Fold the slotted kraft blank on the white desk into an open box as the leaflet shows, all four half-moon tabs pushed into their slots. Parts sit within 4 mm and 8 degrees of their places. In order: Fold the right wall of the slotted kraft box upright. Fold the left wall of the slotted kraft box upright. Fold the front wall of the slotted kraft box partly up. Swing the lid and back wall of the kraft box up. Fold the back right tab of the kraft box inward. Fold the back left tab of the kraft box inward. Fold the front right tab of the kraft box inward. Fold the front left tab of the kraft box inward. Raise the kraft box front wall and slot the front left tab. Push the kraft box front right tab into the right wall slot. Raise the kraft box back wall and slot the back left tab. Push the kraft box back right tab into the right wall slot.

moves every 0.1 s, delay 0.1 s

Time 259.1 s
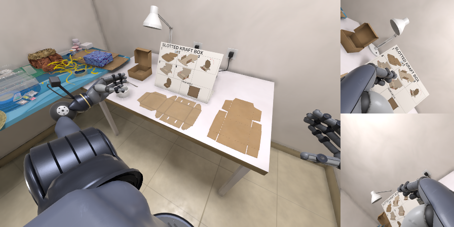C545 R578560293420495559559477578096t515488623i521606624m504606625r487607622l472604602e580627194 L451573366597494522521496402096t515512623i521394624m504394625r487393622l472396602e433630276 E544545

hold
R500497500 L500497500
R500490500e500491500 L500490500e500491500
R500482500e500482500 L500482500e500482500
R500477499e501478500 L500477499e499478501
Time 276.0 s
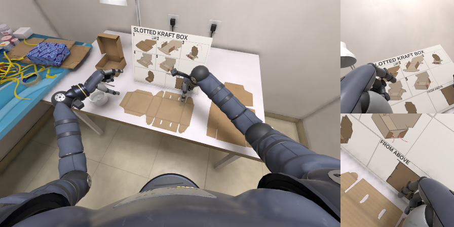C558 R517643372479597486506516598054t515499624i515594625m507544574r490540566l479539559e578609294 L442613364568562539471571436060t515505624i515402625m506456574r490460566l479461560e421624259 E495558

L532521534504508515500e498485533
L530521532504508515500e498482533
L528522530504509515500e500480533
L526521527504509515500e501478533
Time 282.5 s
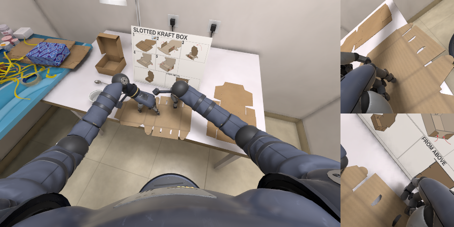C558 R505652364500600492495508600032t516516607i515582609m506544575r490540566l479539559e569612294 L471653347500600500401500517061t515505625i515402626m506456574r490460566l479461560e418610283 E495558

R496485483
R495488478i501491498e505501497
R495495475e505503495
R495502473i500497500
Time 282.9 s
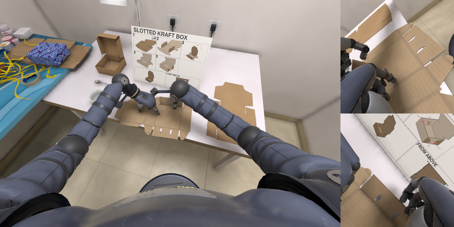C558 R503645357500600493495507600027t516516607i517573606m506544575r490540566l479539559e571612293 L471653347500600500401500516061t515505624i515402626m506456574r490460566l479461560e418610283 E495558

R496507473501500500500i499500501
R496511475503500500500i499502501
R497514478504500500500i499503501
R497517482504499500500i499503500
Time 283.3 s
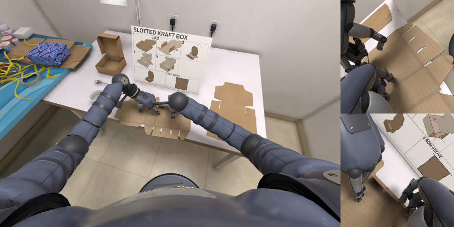C558 R502648345500600496495504600028t516516607i516574607m506544575r490540566l479539559e573616287 L471653347500600500401500516061t515505624i515402626m506456574r490460566l479461560e418610283 E495558

R498518487504499500500i499503500
R498518492504500500500
R499511496i499502500
R500504499 Li499500499
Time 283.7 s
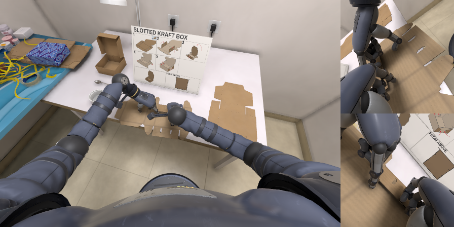C558 R501655340500600502494498600029t516516607i516577607m506544575r490540566l479539559e575619281 L471653347500600500401500516061t515505624i515402626m506456574r490460566l479461560e418610283 E495558

hold
Ri499501501
R500501501500500500500
Li499501500
R499494492504500500500
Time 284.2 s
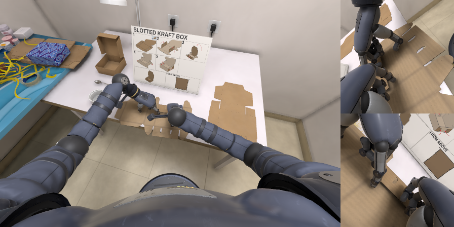C558 R501655340500600502494498600030t516516607i516578607m506544575r490540566l479539559e575619280 L471653347500600500401500516061t515505624i515401625m506456574r490460566l479461560e418610283 E495558

R497480475511500501500e507504487
R494480460516501501500e509508478 Lt500497501i498502501
R493495450518501501500i500500499e506511468
R493513452518501501500e506511464
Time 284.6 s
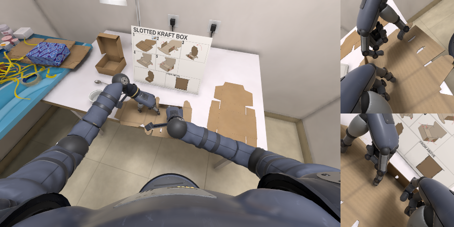C558 R499649330499599517495483598030t516516607i516579608m506544575r490540566l479539559e578621275 L471653347500600500401500517061t515505624i515401625m506456574r490460566l479461560e418610283 E495558

R494527462518500501500
R497528482514500501500
R501517507507500500500
R503503519
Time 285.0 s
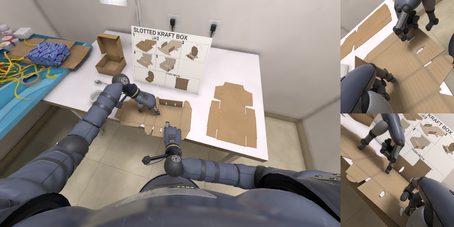C558 R497657316498591541496459591030t516516607i516579607m506544575r490540566l479539559e580625262 L471653347500600500401500517061t515505625i514402625m506456574r490460566l479461560e418610283 E495558

R502491513
R501482506 Lt500497500i499502500
R501477505e501497509 Li500502500
R501478510499499500500
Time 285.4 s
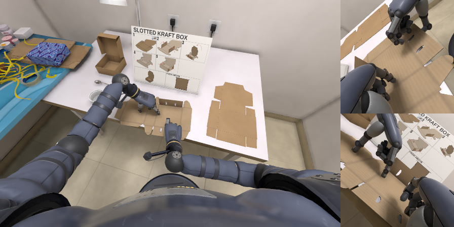C558 R498654321498590543496457590030t516516607i516579607m506544575r490540566l479539559e580624264 L471653347500600500401500517061t515505624i514402625m506456574r490460566l479461560e418610283 E495558

R502481517498498500500
R502486523497496500500
R502491527495492500500
R501497528493489499500
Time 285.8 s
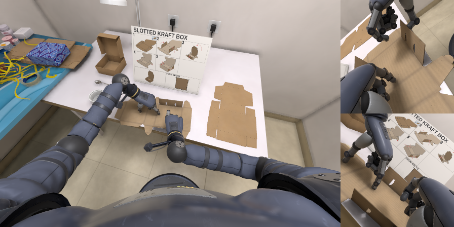C558 R499646327497591540493460591031t516515607i516579607m506544575r490540566l479539559e582622270 L471653347500600500401500516061t515505624i515401625m506456574r490460566l479461560e418610283 E495558

R501504527492487498500
R500510524491486498500e513482524 Li499503501
R500514521491486498500e512482523
R499517516491486497500 Lt500496501i500503501
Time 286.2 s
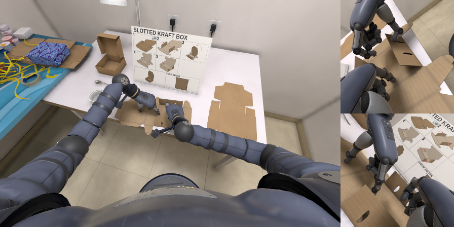C558 R499647338493596528474471592031t516515607i516579607m506544575r490540566l479539559e587615279 L471653347500600500401500516061t515505624i515401625m506456574r490460566l479461560e418610283 E495558

R499519511491486497500t500501500 Li500503501
R499515507493490498500
hold
R499502500499499500500
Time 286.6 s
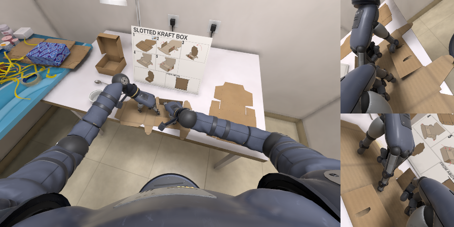C558 R498654342493599515456483588030t516516607i516579607m506544575r490540566l479539559e589610286 L471653347500600500401500516061t515505624i515402626m506456574r490460566l479461560e418610283 E495558

hold
Rt500499500
hold
Li500504500
R500502501
hold
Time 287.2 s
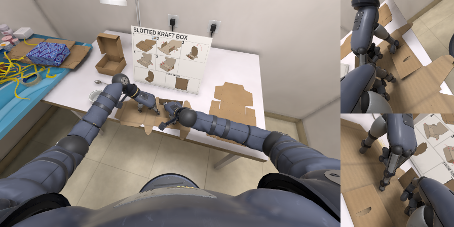C558 R498654342493599514456484588030t516516607i516579607m506544575r490540566l479539559e589609287 L471653347500600500401500516061t515505624i515402626m506456574r490460566l479461560e418610283 E495558

hold
hold
R505486502500493499500t501499500 Lt500495501
R512472502499487499500
R521472501499485499500
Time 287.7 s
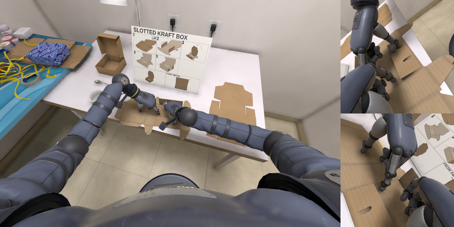C558 R499652342493599514452485586030t516516607i516579607m506544575r490540566l479539559e591608288 L471653347500600500401500516061t515505624i515401625m506456574r490460566l479461560e418610283 E495558

R529483497498484499500t499500500
R534493494498484499500
R536502493498484499500 Li500505502
R534511492498484499500 Li499505502
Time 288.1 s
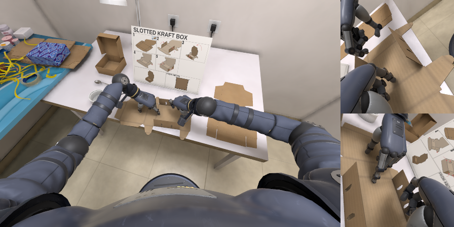C558 R510644340492599510433487573030t516515607i516579607m506544575r490540566l479539559e606595289 L471653347500600500401500516061t515505624i515401625m506456574r490460566l479461560e418610283 E495558

R529517493498484499500e523474494
R519523494498485499500e511481501
R510525496499486499500 Lt500496501i500502501
R503522498499491499500 Lt500493501i500505501m500500499r500500499l500500499
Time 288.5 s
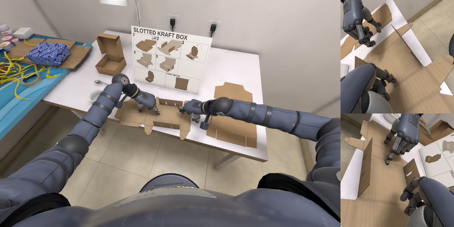C558 R523652336492600505416490553030t516515607i516579607m506544575r490540566l479539559e615584287 L471653347500600500401500516061t515505624i515402626m506456574r490460566l479461560e418610283 E495558

R499516501 Lt500489502i500509502m500500497r500500497l500500497
R495508501 Lt500482502i500515502
R494503501 Lt501477502i501519502m500500497r500500497l501500497
R492503501t501500500 Lt501478501i501520502m500500497r500500497
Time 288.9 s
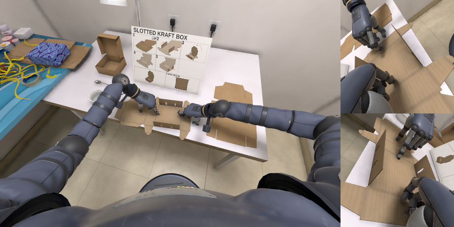C558 R523657336492600505413491548030t515516607i516579607m506544575r490540566l479539559e614585288 L471653347500600500401500516056t515502625i515405627m506456572r490460564l479460557e418610283 E495558

R493503502 Li501516501m500500497l501499498
R495503502 Lt500490500i501510501m500500497r500500497l500500498
Lt500496500i501506500m500500497l500500498
Lt500501500i501501500m500500497r500499497l500500498
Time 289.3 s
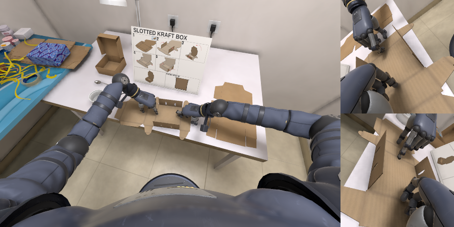C558 R521657337493600504413491548031t515515607i516579607m506544575r490540566l479539559e612586289 L471653348500600501401500516040t515490626i515414628m506456567r490460560l479460554e418610284 E495558

Rt502501500 Lt500504499i501498499m500500497l500499498
R497503501t502502500 Lt500508499i500495499
R497500501 Lt500509499i500494499r499499500l500499500
R497496501 Lt500510499i500493499m500500502r499499501l500500501
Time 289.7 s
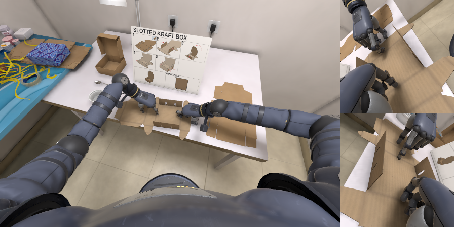C558 R521657337493600504413492548031t515514607i516579607m506544575r490540566l479539559e612586289 L471653348500600501401500516041t515490626i515413627m506456564r490459558l479459552e418610284 E495558

R495490501501498502500t502502499 Lt500507500i500493499m500500504r500500503l500501503
R493484500501496502500 Lt500506500i500493499m500500505r500500503
R489481500501494502500t502503498 Lt500506499m500500504r500501503l501501503
R484481501500492501500 Lt500503499r500501503
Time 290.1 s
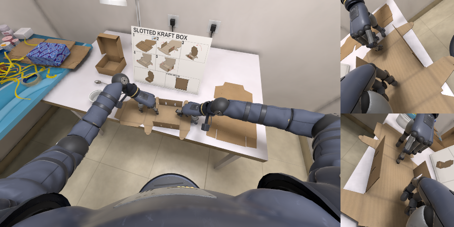C558 R519652337491599505411490545032t516514608i516579607m506544575r490540566l479539559e613583290 L471653348501600500401501516053t515501626i515409627m506456569r490459561l478460555e417610283 E495558

R479483501500491500500t501504498 Lt500497500i501500500r500500501
R475487502500491500500 Li500499500m500500499r500499499l500499499
R475495502499491501500 Lt500499500i500497499m500500498
R478501501499490500500 Lm500500499l500500499
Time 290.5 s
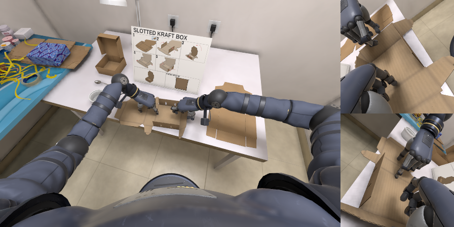C558 R513645337490599504406489534029t517517607i516579607m506544575r490540566l479539559e610581295 L471653348501600500401501516053t515501625i514409627m506456570r490459562l479460556e417610283 E495558

R486490501499489496500 Lt501501500i501496499l500501500
R495476501499488494500t500499500 L500505499i500496499m500500502r500501501l501501501
R499480501499492496500 L499491499t500502500i500495500r500501502l501500502
Rt499498501 L500477499m500500502
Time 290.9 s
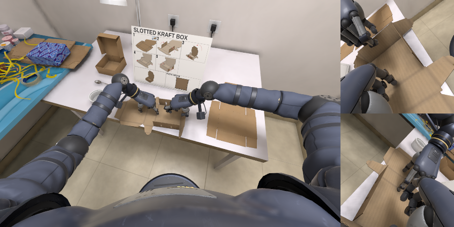C558 R507640337495600501402494518028t517518606i516579607m506544575r490540566l479539559e605578301 L471653347501600500401501516054t515501625i515408626m506456569r490459561l478461556e418610283 E495558

R500499500t499498501 L500478500t500503499i501497499m500500504r500500502l500500502
L500491500i500499499r500500502
L500499500r500500502l500500502
Lr500500502
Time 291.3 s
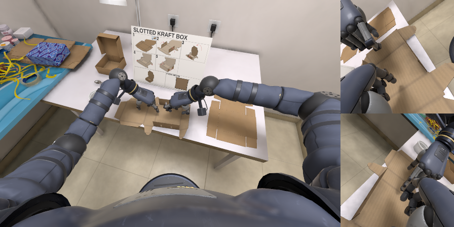C558 R507638337496600501401496516030t516516607i516579607m506544575r490540566l479539559e604577302 L471646347500600500401500516060t515504624i515403625m506456573r490460564l479461558e416608284 E495558

Ll500500501
hold
hold
R500499500500500499500 L500501500
hold
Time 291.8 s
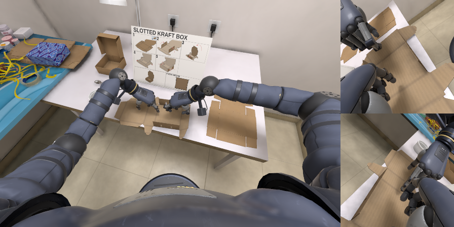C558 R507638337496600501401496516030t516516607i516579607m506544575r490540566l479539559e604577302 L471646347500600500401500516061t515505624i515402625m506456574r490460566l478461559e416608284 E495558

hold
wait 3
R500500499
hold
hold
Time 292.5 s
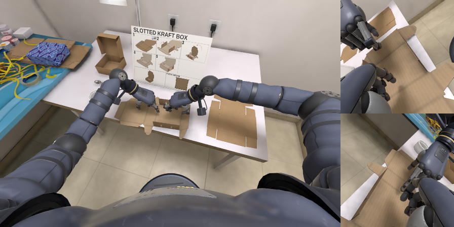C558 R507638336497600501401497516030t516516607i516579607m506544575r490540566l479539559e604577302 L471646347500600500401500516061t515505624i515402625m506456574r490460566l478461559e417608284 E495558

R497499501498505501500t499498501i499502503 L496497490500494495500t500496500i500503500
R492498502496511502500t499493509i499509515 L491495479501488489500t500493500i500506500
R489499502495513501500t500490516i500507517 L485495474501485487500t500493500i500506500
R489500502496513501500 L481496475501485487500t500497500i500502500
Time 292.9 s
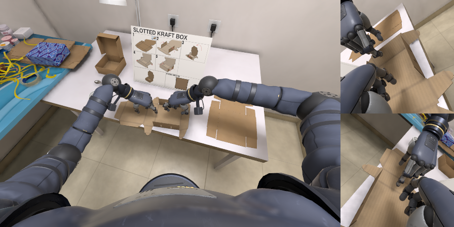C558 R505638337495600497404496526038t515511613i514586618m506544575r490540566l479539559e603578302 L469645341510600501401510504053t515499624i515407625m506456574r490460566l478461559e412612276 E495558

R491502504496513502500t500495507i500502503 L479498477500485488500t500491501i501508501m500500499r500500499l500500499
R492503504496513502500t500498502 L478500478500485488500t500499500i500502500m500501500r500501500l501500500
R492505504496513501500 L476502479501486487500m500500501
R492507504496513501500 L474504480501486487500m500500501r500500501l500500501
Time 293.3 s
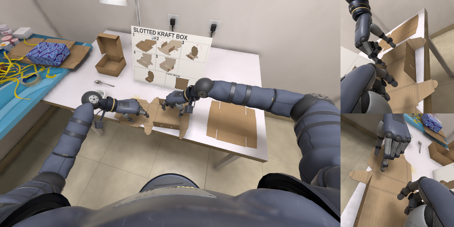C558 R501638338492599492411496545047t516504624i515589624m506544575r490540566l479539559e601581303 L460644331527596507406528482045t515494624i515412626m506457574r490460566l479461559e403617255 E495558

R493509504495513501500 L473505481500485488500
R494511503495513502500 L473507482500485488500
R495513502496513502500 L474509484501486488500
R497515503496513501500 L475511485501486488500
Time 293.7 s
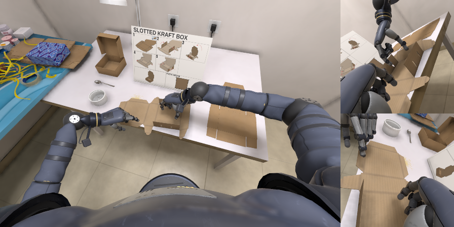C558 R498643340487598486421499562047t516504624i515589624m506544575r490540566l479539559e598585303 L449646323543589515419545463048t515497624i515410625m506456575r490460566l478461560e400619234 E495558

R498518502496513501500 L476513487500485488500
R499521501496512502500 L478515489500485488500
R500522500498508501500 L481516491501486488500
R500520500e496507498 L484518492501486488500
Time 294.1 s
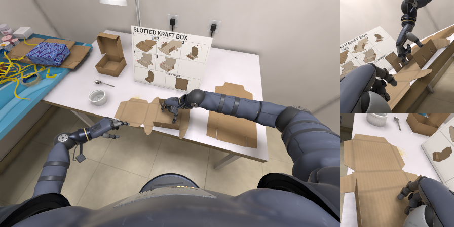C558 R497651340483597483434501575047t516504624i515589624m506544575r490540566l479539559e596592300 L439651318554580527439559447048t515497624i515410625m506456575r490460567l478461560e405620219 E495558

R499512500 L488521495501485488500
R501510499i500502501 L492524497500485488500
Rt499501501i500503501 L496526500500486488500
L500526503500487489500
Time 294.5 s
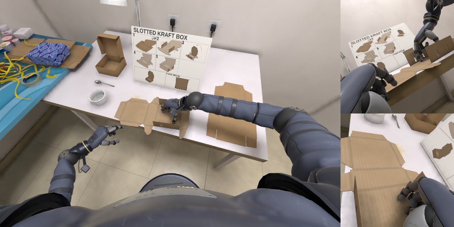C558 R496653341482597484435500576048t516502624i515587625m506544575r490540566l479539559e594593300 L435660317560568541464569437048t515497624i515410625m506456575r490460567l478461560e416624213 E495558

Rt499502500i501504500 L503521511500492493500
Rt498502500i500505500 L503514518500497498500
L502507514
Ri501506500
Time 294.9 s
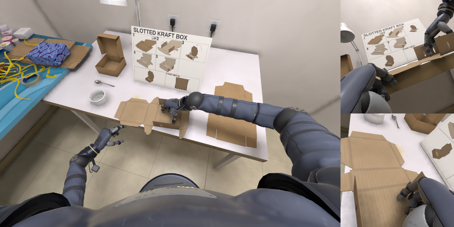C558 R496653341481597484435500576048t516503624i515587625m506544575r490540566l479539559e594593300 L436667322561563548477572435048t515497624i515410625m506456575r490460567l478461560e424627217 E495558

L500500501500500500500
R501510499i501507499
Rt497502500 L500499502
Ri500507499 L499489502
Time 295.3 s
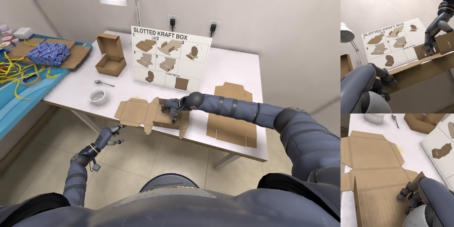C558 R496653341482597484435500576049t516503624i516590625m506544575r490540566l479539559e595593300 L436667323561563548477572435048t515497624i515410625m506456575r490460567l478461560e425628218 E495558

Rt497503500 L500478502499501499500
L505470501497505497500
Rt497504500i500502500 L512467500493508494500
Ri500501500 L520465499490510494500
